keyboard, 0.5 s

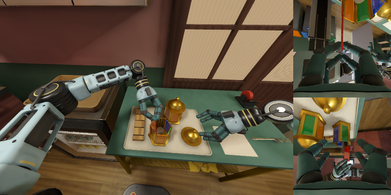R 247 394 220, -69 71 17, -24 0 -97, 69, tips 19 -43 131, 19 43 131, -19 43 131, -19 -43 131. L 32 350 239, 34 61 -71, 90 0 44, 0, tips 19 7 131, 19 -7 131, -19 -6 130, -19 5 131. Base. Camera 1410, 0 70 72, 100 0 0

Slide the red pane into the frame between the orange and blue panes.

L> a5 f8 w8 e1
